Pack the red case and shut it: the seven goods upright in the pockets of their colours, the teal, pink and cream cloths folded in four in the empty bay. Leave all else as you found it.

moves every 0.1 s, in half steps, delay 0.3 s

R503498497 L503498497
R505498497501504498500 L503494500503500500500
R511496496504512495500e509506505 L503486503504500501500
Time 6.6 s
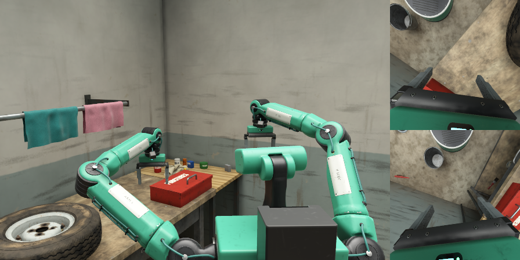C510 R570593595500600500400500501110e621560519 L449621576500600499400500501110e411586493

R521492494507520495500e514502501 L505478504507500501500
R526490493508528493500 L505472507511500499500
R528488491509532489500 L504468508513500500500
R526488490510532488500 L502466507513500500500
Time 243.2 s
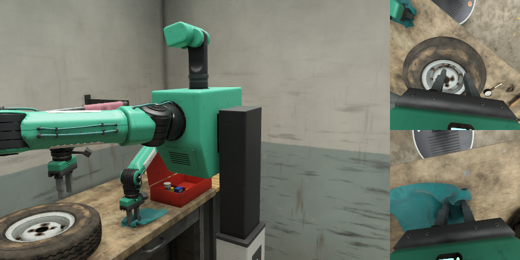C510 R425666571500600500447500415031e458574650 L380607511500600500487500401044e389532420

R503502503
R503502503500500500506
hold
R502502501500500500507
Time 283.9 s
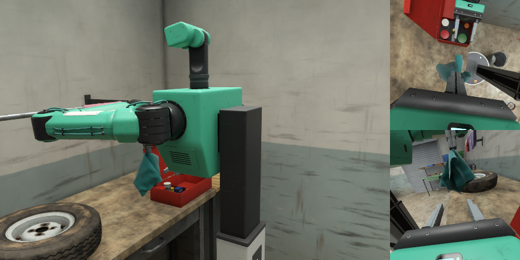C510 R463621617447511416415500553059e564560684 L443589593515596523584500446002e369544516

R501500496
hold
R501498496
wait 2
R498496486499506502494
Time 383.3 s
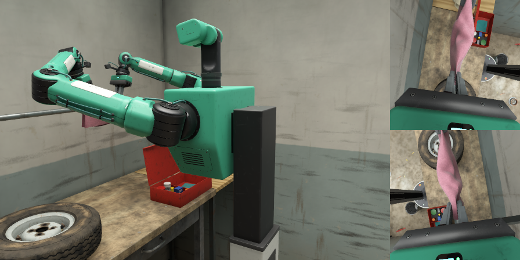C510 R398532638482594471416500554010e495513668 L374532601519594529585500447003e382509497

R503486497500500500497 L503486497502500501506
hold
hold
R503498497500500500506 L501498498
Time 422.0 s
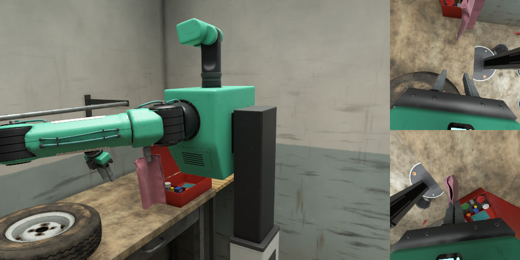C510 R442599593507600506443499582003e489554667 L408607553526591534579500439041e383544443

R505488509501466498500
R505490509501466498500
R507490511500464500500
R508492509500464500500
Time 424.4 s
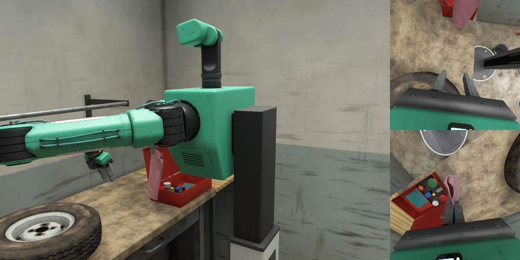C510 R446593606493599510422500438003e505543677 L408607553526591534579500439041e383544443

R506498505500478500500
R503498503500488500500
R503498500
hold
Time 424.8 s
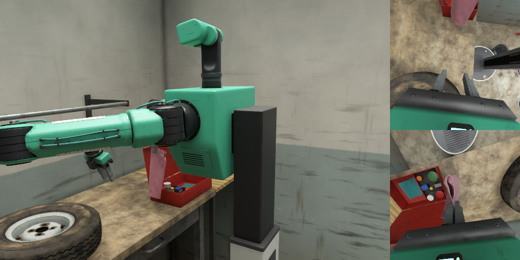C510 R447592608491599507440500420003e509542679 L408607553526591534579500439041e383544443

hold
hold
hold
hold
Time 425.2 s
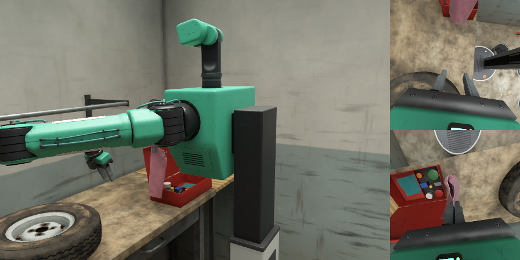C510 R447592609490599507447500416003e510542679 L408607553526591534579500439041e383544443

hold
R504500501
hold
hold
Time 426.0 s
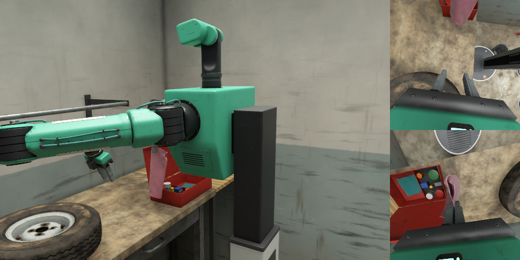C510 R448593609490599507446500416003e510542679 L408607553526591534579500439041e383544443

hold
hold
hold
hold
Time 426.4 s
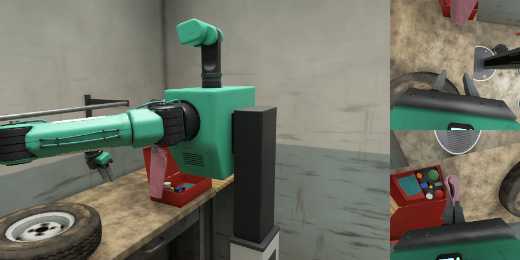C510 R448593609490599507446500416003e510542679 L408607553526591534579500439041e383544443

hold
hold
R510498510499498502500
R517500524
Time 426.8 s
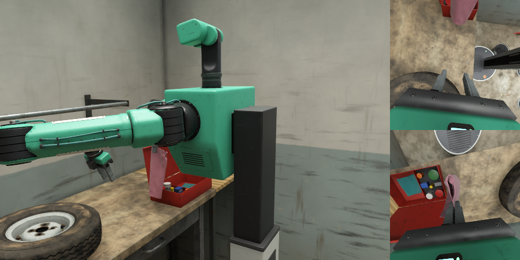C510 R448593609490599507446500416003e510542679 L408607553526591534579500439041e383544443

R525504536499500502500
R530504542499500502500
R532504546496500502500
R532504546
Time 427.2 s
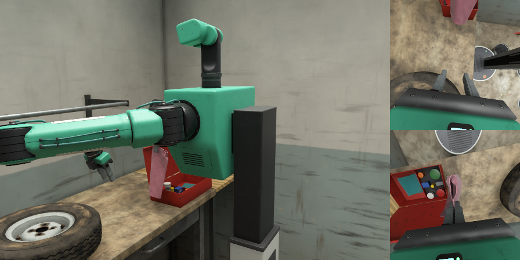C510 R450593613489599506447499415003e514542680 L408607553526591534579500439041e383544443

R532504546499498502500
R530504545499498502500
R530506545497500503500
R530506545
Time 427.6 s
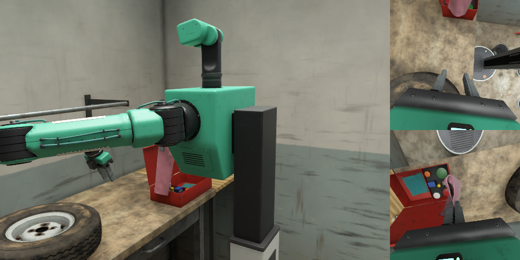C510 R456594623488599504447497415003e529543683 L408607553526591534579500439041e383544443

R530508545497500503500
R529510541496498502500
R528512538496498502500e561492495
R527512537496500502500e555494493
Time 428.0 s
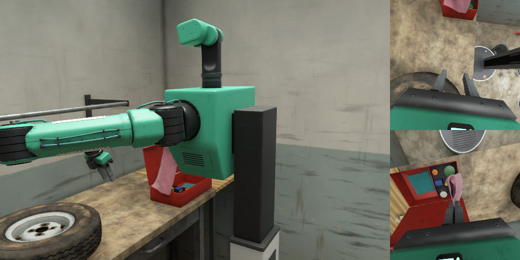C510 R462596633486599502447495415003e545544684 L408607553526591534579500439041e383544443

R525512539497500503500
R528514538497500503500
R528514538495500503500
R527514537495498503500
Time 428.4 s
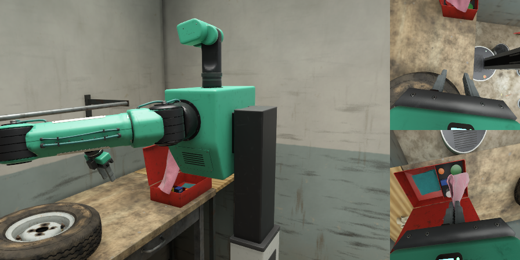C510 R468599642485599499448491415003e559543683 L408607553526591534579500439041e383544443

R527516537
R527518537497500503500
R525520536
R525520536497500500500
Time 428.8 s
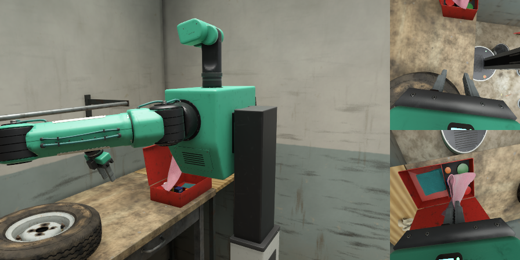C510 R473602651483598495449487415003e571543680 L408607553526591534579500439041e383544443

R526520534
R526522534499500502500
R526524534
R525524536499500502500
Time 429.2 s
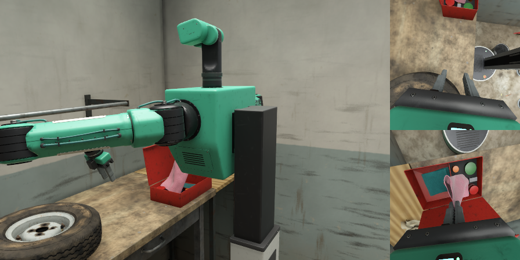C510 R479607660482598493449485415003e580542677 L408607553526591534580500439041e383544443

R525524533
R525524533499500502500
R522526530500500500500
R522526530
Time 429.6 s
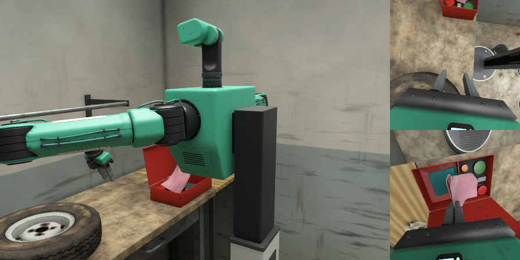C510 R484613668481598492449483416003e586542675 L408607553526591534579500439041e383544443

R521526528503500500500
R521526528503500500500
R520528526503500497500
R520530526503500497500
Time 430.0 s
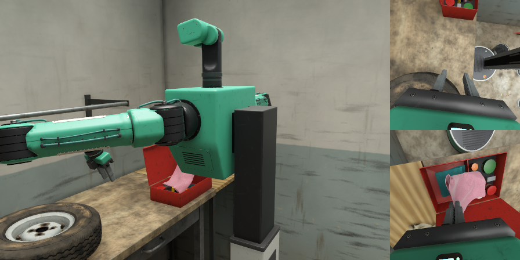C510 R488618675481598492449483416003e589541673 L408607553526591533580500439041e383544443

R517528524504500498500
R515528520504500498500
R513528516505500497500
R511528514508502496500
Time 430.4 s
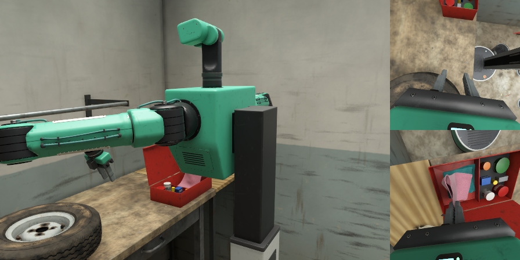C510 R493626682482598494449486415003e590541673 L408607553526591533579500439041e383544443

R511528514507502498500
R513528513505500497500
R510522510505500497500
R505514507504500498500
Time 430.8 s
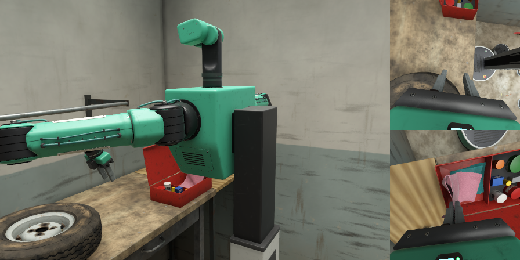C510 R495632686484599498448490415003e589542673 L408607553526591533579500439041e383544443

hold
hold
R503498497
hold
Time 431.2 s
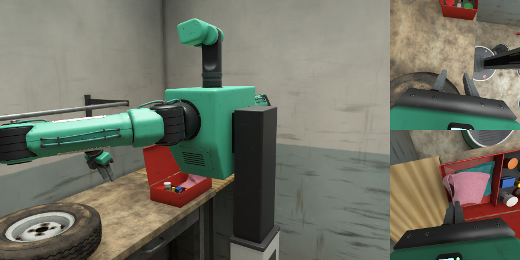C510 R497637689486599502448494415003e588543674 L408607553526591533579500439041e383544443

hold
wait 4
R498496496
hold
hold
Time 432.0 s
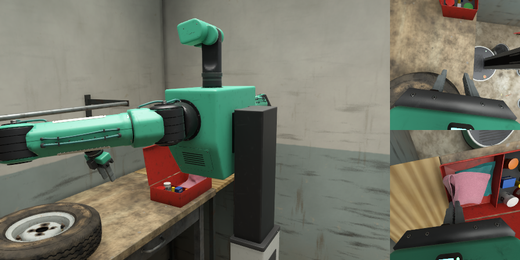C510 R497637689486599502448494415003e588543674 L408607553526591533579500439041e383544443

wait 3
R500500497503502497500
R501504496505504497500
R499506494508506493500
R499508494509508492500
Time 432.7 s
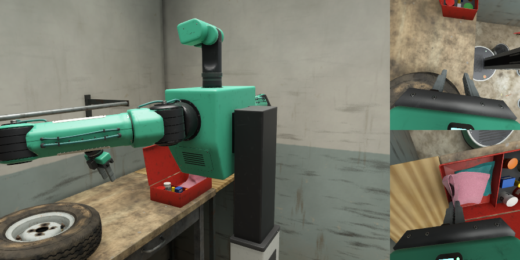C510 R497637688486599502448494415003e588543674 L408607553526591533579500439041e383544443

R499510494509508492500
R499510494509510492500
R496510492510510490500
R492512488510510490500e467508515
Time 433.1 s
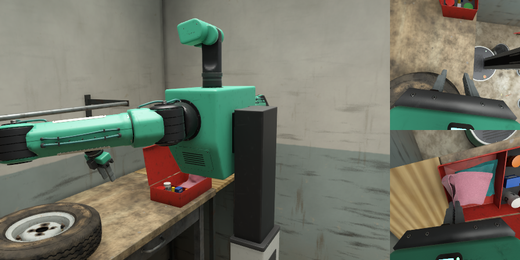C510 R496639688491599507444501417003e586545675 L408607553526591533580500439041e383544443

R487514484509510492500
R484516482509510492500
R484518479509508489500
R482518481508508491500
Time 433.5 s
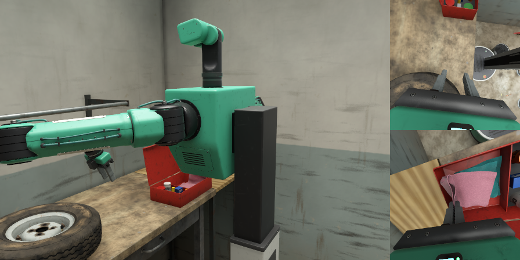C510 R495642686498599514438510422003e580547677 L408607553526591533579500439041e383544443

R479520478505510494500
R477522474503510497500
R476522473500510497500
R476522473498508499500
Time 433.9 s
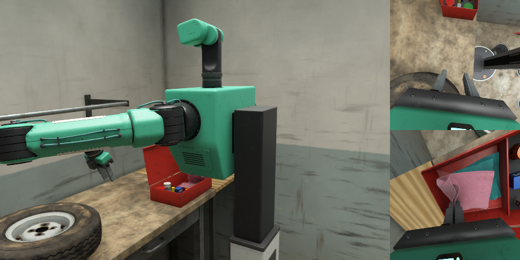C510 R491646683506598520434519427003e571551680 L408607553526591533579500439041e383544443

R476518476497506500500
R478516477497506500500
R479516475496506502500
R480516476496504502500
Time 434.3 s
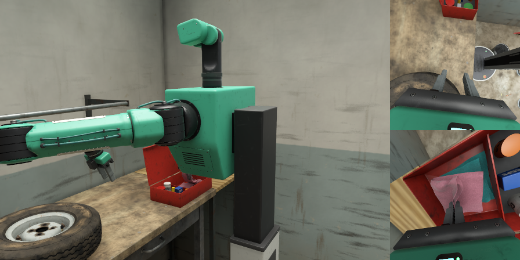C510 R487651678510597520430521432003e563556681 L408607553526591533579500439041e383544443

R484512482
R487506487499502502500
R495502493
hold
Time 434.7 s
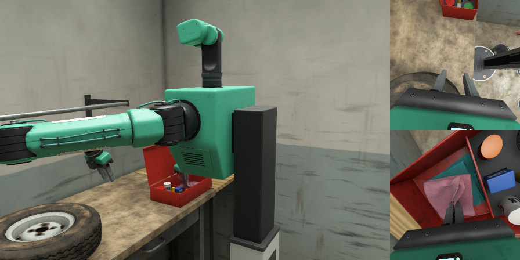C510 R481655672510598517427519435003e557559681 L408607553526591533579500439041e383544443

hold
hold
hold
hold
hold
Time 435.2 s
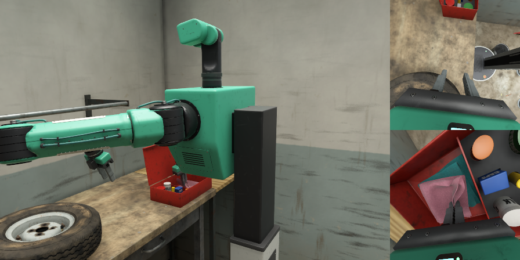C510 R479657671510598516426518435003e555560681 L408607553526591534580500439041e383544443

R498500496
R497502495500500500510
R496502492500500500509
R496500492500500500518
R493498492
R492498491
R492498491
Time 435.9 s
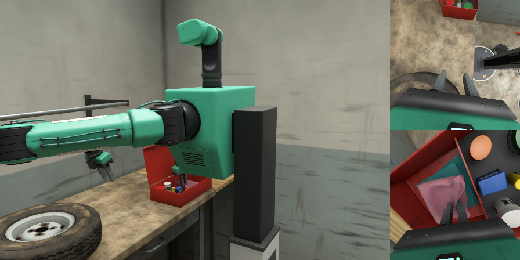C510 R479657670510598516426518435012e554561681 L408607553526591533580500439041e383544443

R493498492
R493492492
R496486492
R495480491
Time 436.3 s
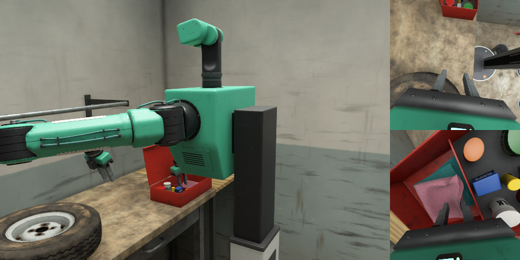C510 R477657668510598516426518435030e552562681 L408607553526591534579500439041e383544443

R493474492
R492466491
R493462492
R499456492
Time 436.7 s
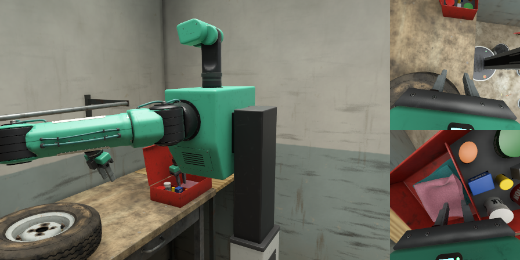C510 R475655667510598516426518435030e552561682 L408607553526591533579500439041e383544443

R508450493
R518442497
R527434501
R533432504
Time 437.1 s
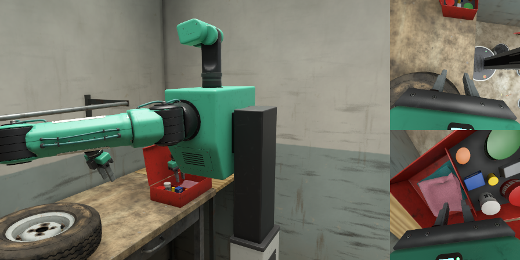C510 R474648666510598516426518435030e552559682 L408607553526591534579500439041e383544443

R535440505
R523464503
R508486499
hold
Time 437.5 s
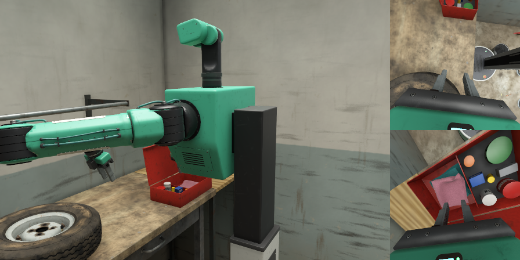C510 R479633666510598516426518435030e560553682 L408607553526591534579500439041e383544443

hold
hold
hold
hold
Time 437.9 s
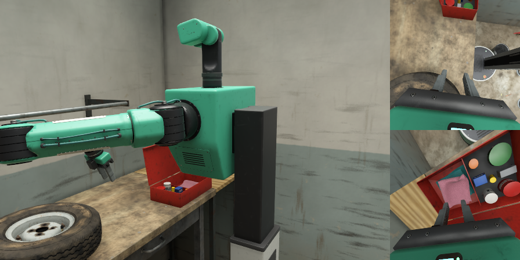C510 R482629666510598516426518435030e564551682 L408607553526591534580500439041e383544443

hold
R502500501
hold
hold
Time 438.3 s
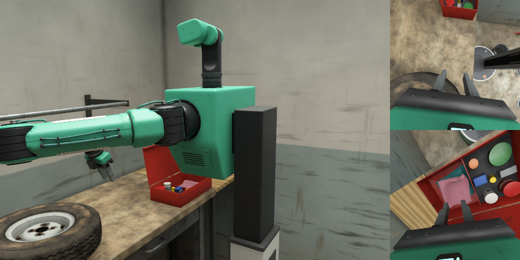C510 R482629666510598516426518435030e564551682 L408607553526591534579500439041e383544443

hold
R506478499499500502500e503488500
R507454501497500503503e514478498
R509432505496498505500
R511418506493498505500
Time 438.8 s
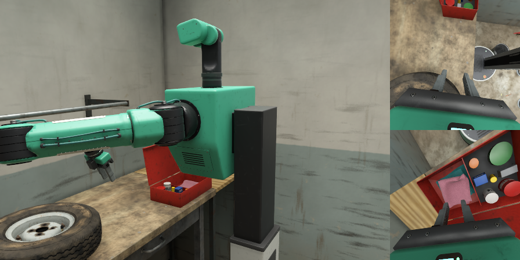C510 R482629667510598516426518435030e564551682 L408607553526591533579500439041e383544443

R512412507493498505500
R511412512495496503504
R509416520493496502500
R508420532492496504500
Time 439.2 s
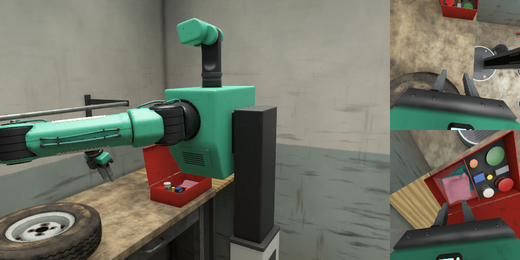C510 R483618668507599513426514434033e570545681 L408607553526591534579500439041e383544443

R508424545492494504500
R507432552493494502504
R506434556493494502500
R504438555495494503500
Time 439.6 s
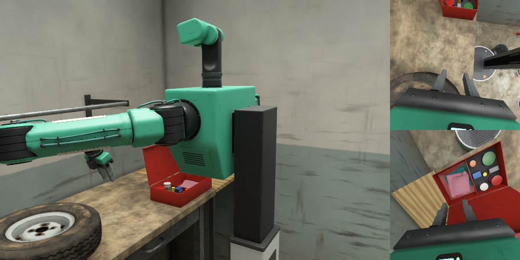C510 R485599672504600508428508431037e577541679 L408607553526591534580500439041e383544443

R505450545495496503500
R505464529496498502500
R503480513
hold
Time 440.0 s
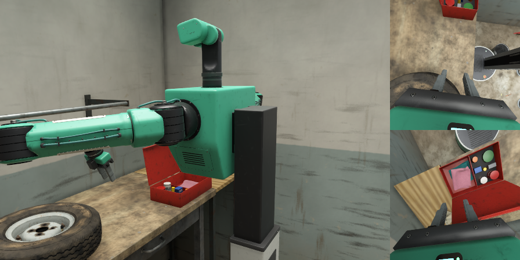C510 R487583685501600502432502427041e579539678 L408607553526591533579500439041e383544443

R500498497
hold
hold
hold
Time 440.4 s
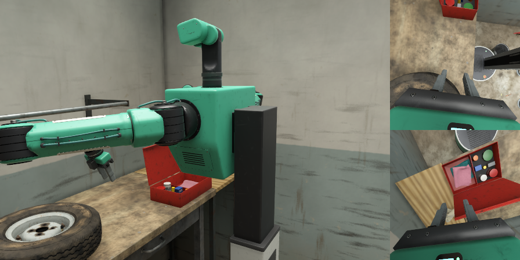C510 R487578689500600500432500426041e579538678 L408607553526591533579500439041e383544443

hold
B501498500
B502495500
B503493500
B504492500
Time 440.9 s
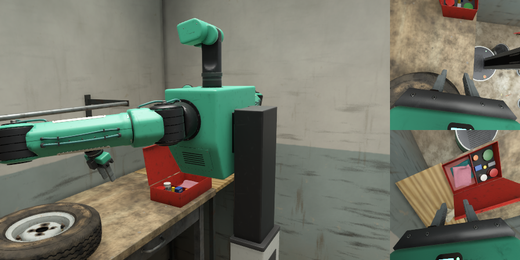C510 R487578689500600500432500426041e579538678 L408607553526591533579500439041e383544443

B504492500
B503493500
B502495500
hold
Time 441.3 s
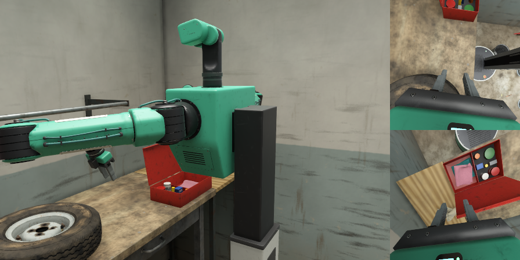C510 R487578693500600500432500426041e579538681 L409607557526591533579500439041e383544446

B501499500
hold
hold
B500499500
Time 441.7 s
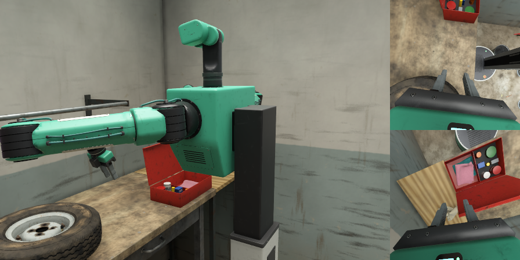C510 R488578695500600500432500426041e579538683 L409607559526591533579500439041e383544448

hold
B501498500
B501498500
B501497500
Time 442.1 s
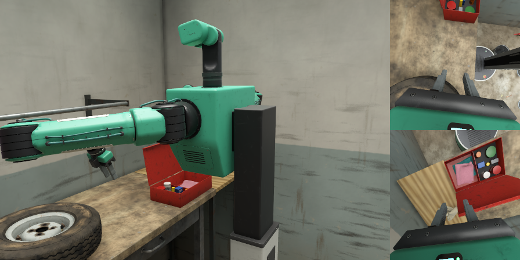C510 R488578695500600500432500426041e579538684 L409607559526591534579500439041e383544449

hold
B501497500
B502497500
B502496500
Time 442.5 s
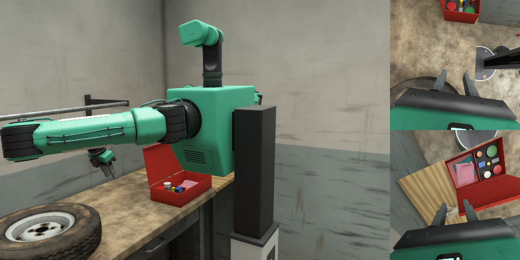C510 R488578696500600500432500427041e580538685 L409607560526591533579500439041e384544450

B502497500
B502496500
B502496500
B502496500
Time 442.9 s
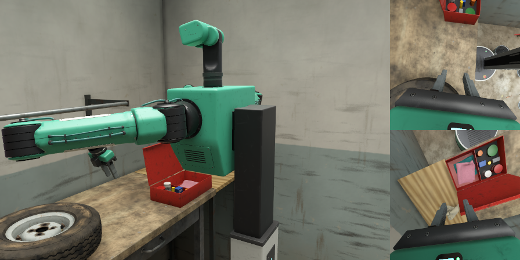C510 R488578697500600500432500427041e580538686 L409607561526591534579500439041e384544451

B502496500
B502495500
B502495501
B502495500
